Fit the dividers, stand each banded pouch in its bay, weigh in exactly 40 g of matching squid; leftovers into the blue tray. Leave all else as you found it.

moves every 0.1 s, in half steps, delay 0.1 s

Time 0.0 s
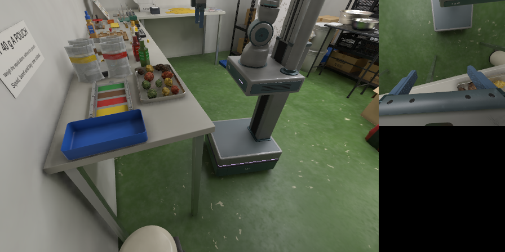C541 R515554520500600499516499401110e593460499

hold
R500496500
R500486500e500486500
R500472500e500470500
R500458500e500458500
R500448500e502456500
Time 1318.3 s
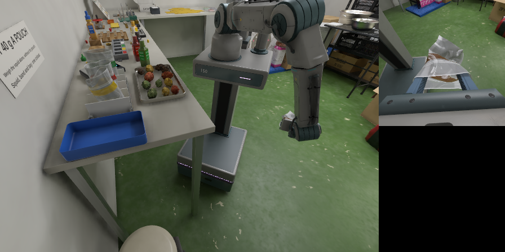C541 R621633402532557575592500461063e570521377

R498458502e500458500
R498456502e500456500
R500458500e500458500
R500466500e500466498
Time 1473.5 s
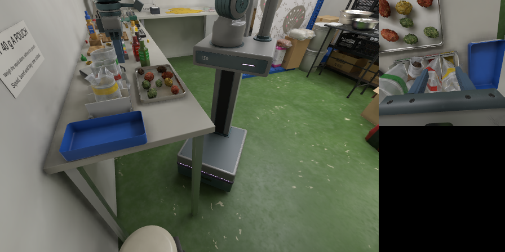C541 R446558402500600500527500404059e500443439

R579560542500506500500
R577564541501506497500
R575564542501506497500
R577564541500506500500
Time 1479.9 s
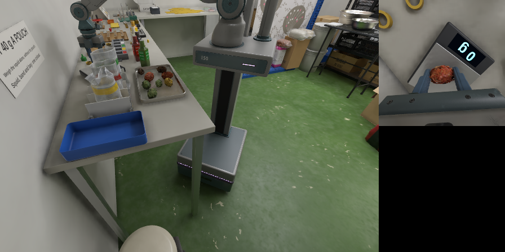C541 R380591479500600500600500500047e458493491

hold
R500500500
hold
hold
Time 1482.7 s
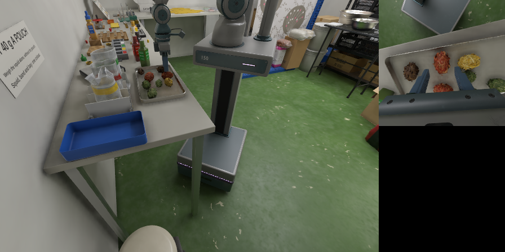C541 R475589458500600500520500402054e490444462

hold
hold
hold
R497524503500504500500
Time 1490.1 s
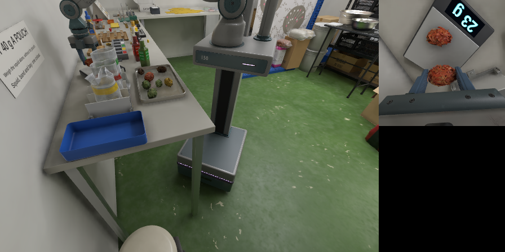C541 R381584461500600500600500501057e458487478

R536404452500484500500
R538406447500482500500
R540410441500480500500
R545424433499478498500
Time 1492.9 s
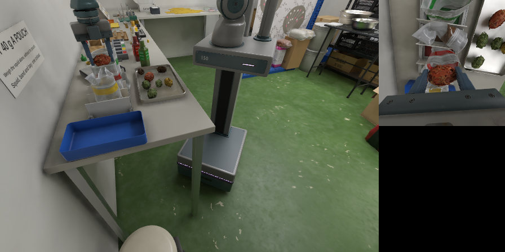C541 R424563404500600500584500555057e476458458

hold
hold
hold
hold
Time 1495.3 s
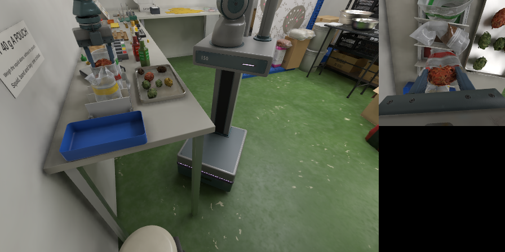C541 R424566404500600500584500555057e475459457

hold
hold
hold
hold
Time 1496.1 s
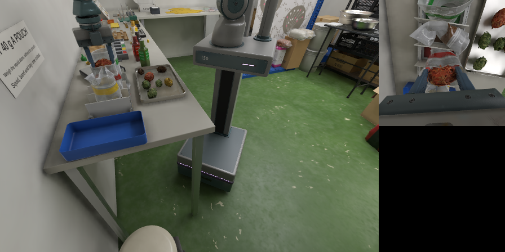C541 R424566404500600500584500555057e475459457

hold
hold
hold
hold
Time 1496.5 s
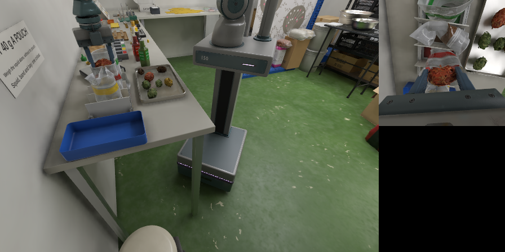C541 R424566404500600500584500555057e475459457

hold
hold
hold
hold
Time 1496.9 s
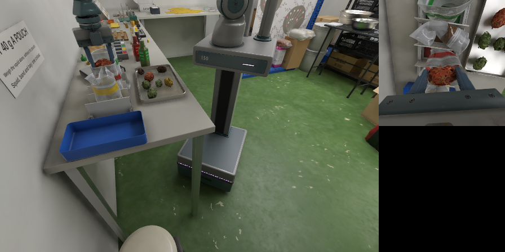C541 R424566404500600500584500555057e475459457

hold
hold
hold
hold
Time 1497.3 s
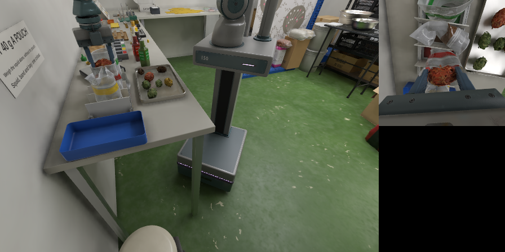C541 R424566404500600500584500555057e475459457

hold
hold
hold
hold
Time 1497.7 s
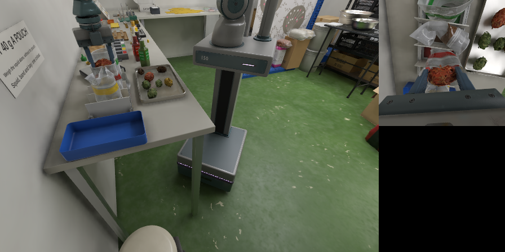C541 R424566404500600500584500555057e475459457

hold
hold
hold
hold
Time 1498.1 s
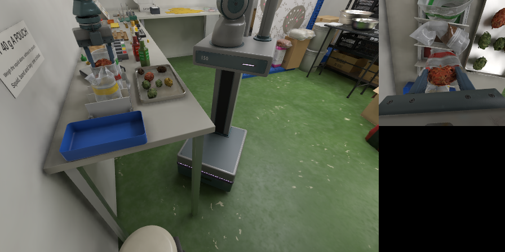C541 R424566404500600500584500555057e475459457

hold
hold
hold
hold
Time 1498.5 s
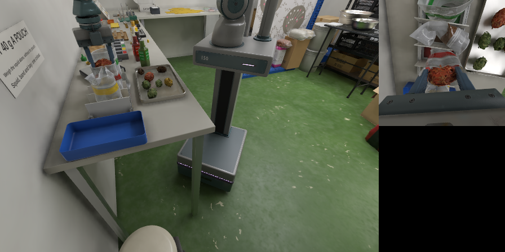C541 R424566404500600500584500555057e475459457

hold
hold
hold
hold
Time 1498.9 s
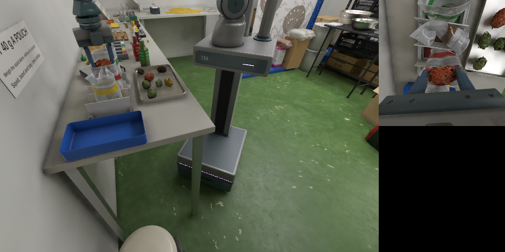C541 R424566404500600500584500555057e475459457

hold
hold
hold
hold
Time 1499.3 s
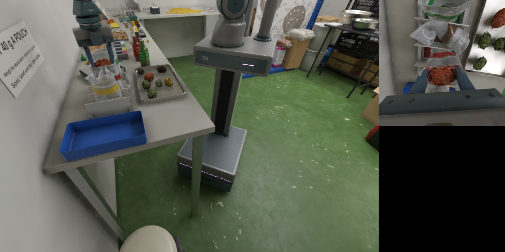C541 R424566404500600500584500555057e475459457

hold
hold
hold
hold
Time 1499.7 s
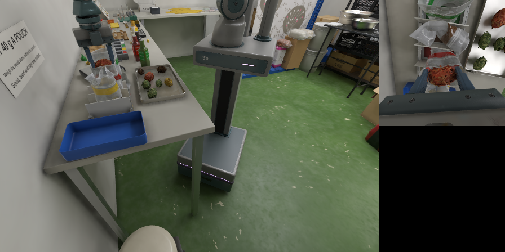C541 R424566404500600500584500555057e475459457

hold
hold
hold
hold
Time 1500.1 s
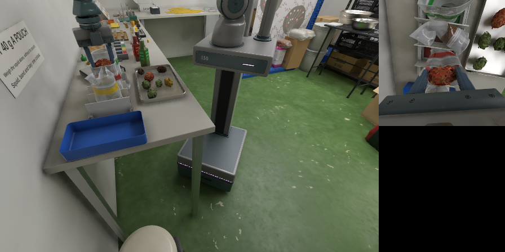C541 R424566404500600500584500555057e475459457

hold
hold
hold
hold
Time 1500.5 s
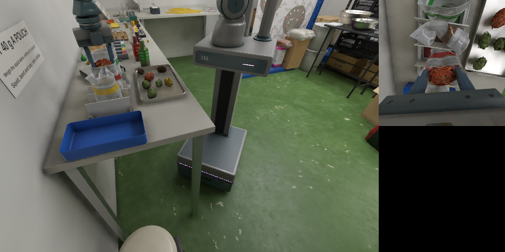C541 R424566404500600500584500555057e475459457

hold
hold
hold
hold
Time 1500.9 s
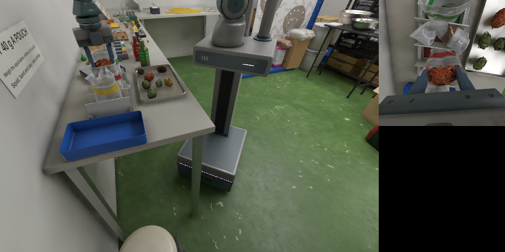C541 R424566404500600500584500555057e475459457

hold
hold
hold
hold
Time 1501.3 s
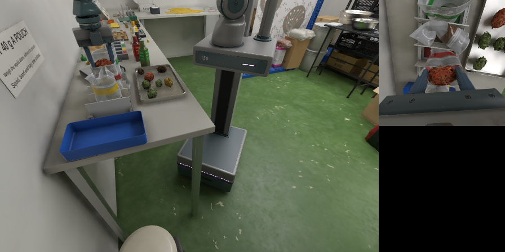C541 R424566404500600500584500555057e475459457

hold
hold
hold
hold
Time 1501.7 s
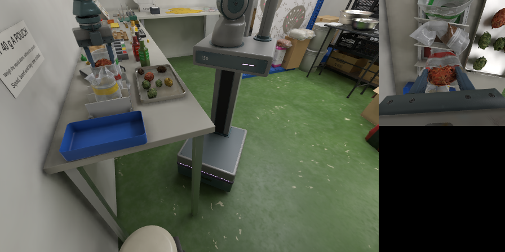C541 R424566404500600500584500555057e475459457

hold
hold
hold
hold
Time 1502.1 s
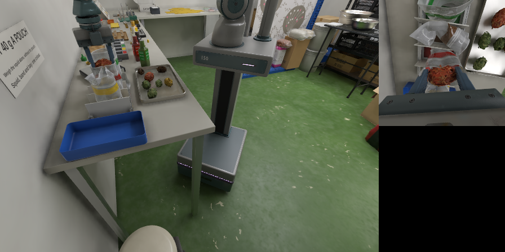C541 R424566404500600500584500555057e475459457

hold
hold
hold
hold
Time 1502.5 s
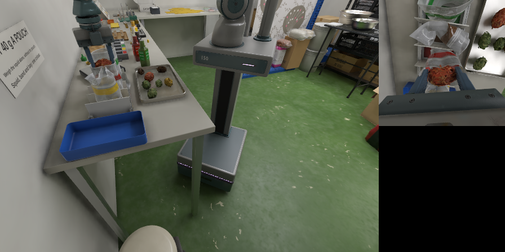C541 R424566404500600500584500555057e475459457

hold
hold
hold
hold
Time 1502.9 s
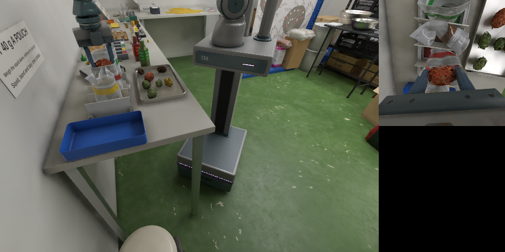C541 R424566404500600500584500555057e475459457

hold
hold
hold
hold
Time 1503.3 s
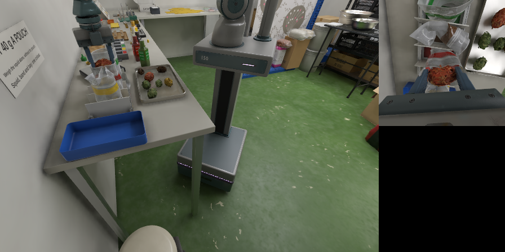C541 R424566404500600500584500555057e475459457

hold
hold
hold
hold
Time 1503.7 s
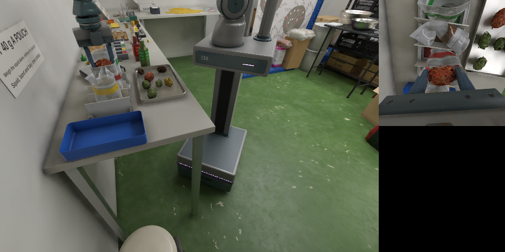C541 R424566404500600500584500555057e475459457

hold
hold
hold
hold
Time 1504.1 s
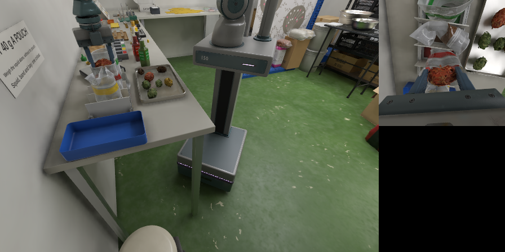C541 R424566404500600500584500555057e475459457

hold
hold
hold
hold
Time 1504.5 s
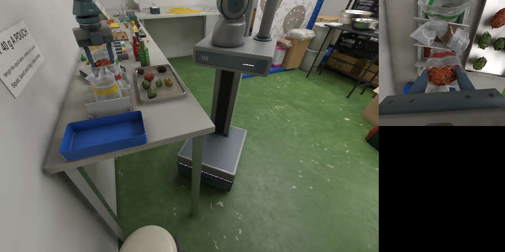C541 R424566404500600500584500555057e475459457

hold
hold
hold
hold
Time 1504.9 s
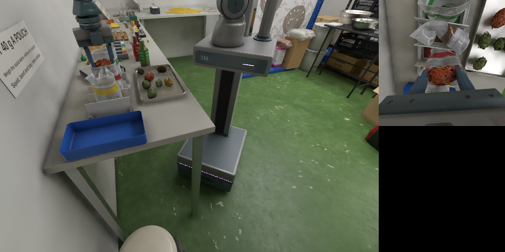C541 R424566404500600500584500555057e475459457

hold
hold
hold
hold
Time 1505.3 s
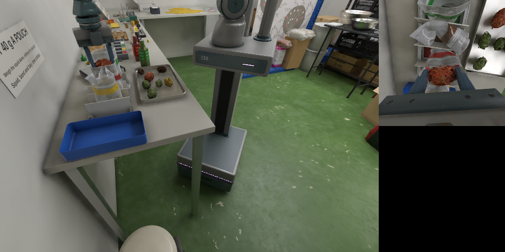C541 R424566404500600500584500555057e475459457

hold
hold
hold
hold
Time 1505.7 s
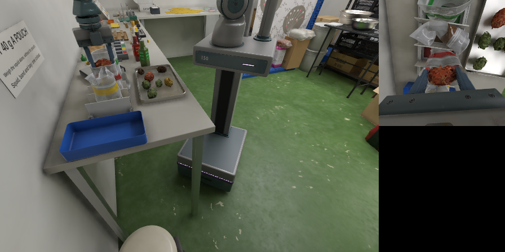C541 R424566404500600500584500555057e475459457

hold
hold
hold
R500508500
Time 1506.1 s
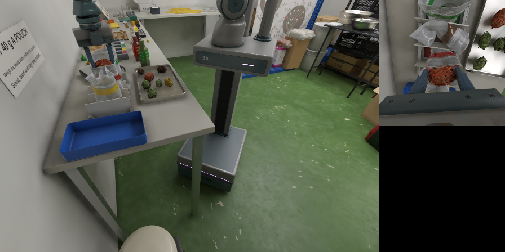C541 R424566404500600500584500555057e475459457

R500516500500500500506
R502514499
hold
hold
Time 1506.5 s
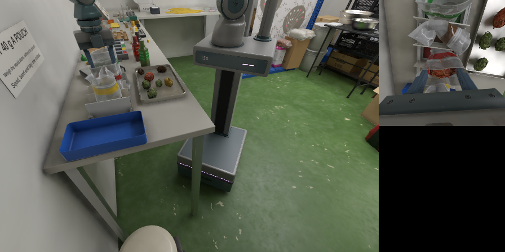C541 R424568404500600500584500555062e474460457

hold
hold
hold
hold
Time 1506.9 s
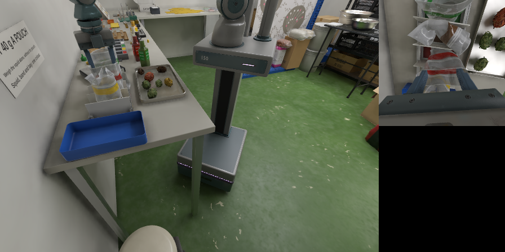C541 R424568404500600500584500555062e474460457

hold
hold
hold
hold
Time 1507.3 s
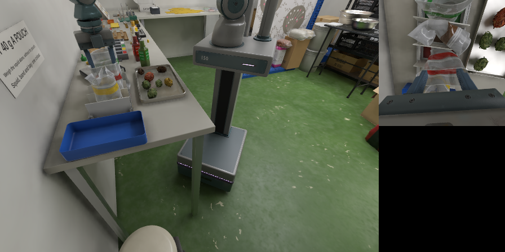C541 R424568404500600500584500555062e474460457

hold
hold
hold
hold
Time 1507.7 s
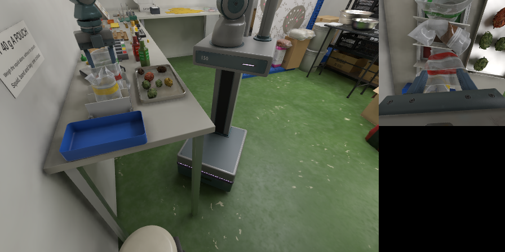C541 R424568404500600500584500555062e474460457

hold
hold
hold
hold
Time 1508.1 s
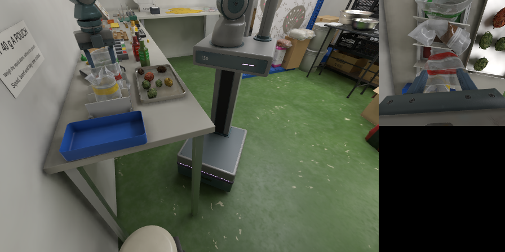C541 R424568404500600500584500555062e474460457

hold
hold
hold
hold
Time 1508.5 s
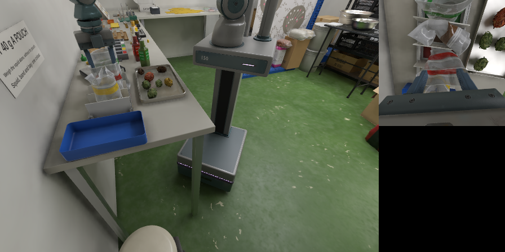C541 R424568404500600500584500555062e474460457

hold
hold
hold
hold
